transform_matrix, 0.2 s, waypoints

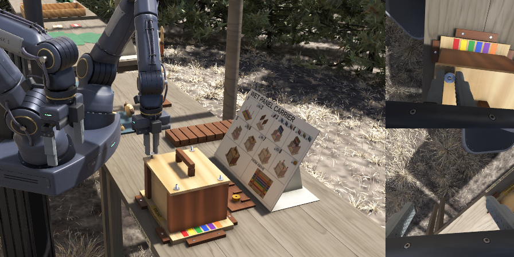R 269 -372 1141, 0 0 -100, 0 100 0, 110. L 333 11 964, -1 0 -100, 73 68 0, 16. Base. Camera 800 -1221 1629, -24 88 -41, 96 27 2
right matrix: -1.000 0.000 -0.002 0.269 0.000 1.000 0.000 -0.372 0.002 0.000 -1.000 1.141; gripper: 0.110
left matrix: -0.679 0.734 -0.005 0.333 0.734 0.679 0.004 0.011 0.006 -0.001 -1.000 0.964; gripper: 0.016
base: 0.000 0.000 0.000

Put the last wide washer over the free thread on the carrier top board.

right matrix: -1.000 0.000 -0.001 0.269 0.000 1.000 -0.001 -0.371 0.001 -0.001 -1.000 1.141
left matrix: -0.673 0.740 -0.002 0.333 0.740 0.673 0.002 0.011 0.003 -0.001 -1.000 0.961; gripper: 0.000
base: 0.000 0.001 -0.001
